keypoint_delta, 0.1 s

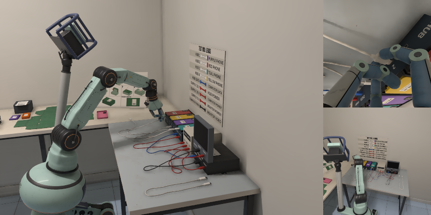R -28 662 1826, 24 97 5, 94 -24 25, 22, tips 0 28 101, 14 5 136, -14 5 136. Base. Camera 710, -1 30 95, 100 2 0

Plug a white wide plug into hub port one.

R499512525514496501486504494t500500500i492499497m510499496 B500500500
